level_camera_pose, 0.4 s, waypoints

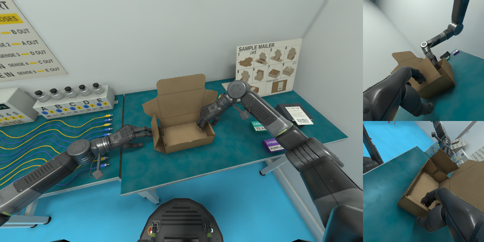R 128 522 372, 5 100 4, -98 5 -21, 25, tips 15 27 124, 24 67 125, 6 67 125, -10 40 66, -21 39 60. L -158 503 290, 60 71 37, -65 70 -30, 59, tips 15 -9 124, 23 -83 126, 6 -84 125, -10 -40 66, -22 -39 60. Base. Head 0 47. Camera 570, 0 79 61, 100 0 0
R532630343505600504402505479025t500500500i500500500m500500500r500500500l500500500 L460626323560571537435570470059t500500500i500500500m500500500r500500500l500500500 B500500500 E500500

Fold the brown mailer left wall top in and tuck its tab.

R532633343506600502403506478025r500502508 L468624325570561538443579477060i501497500r500500499
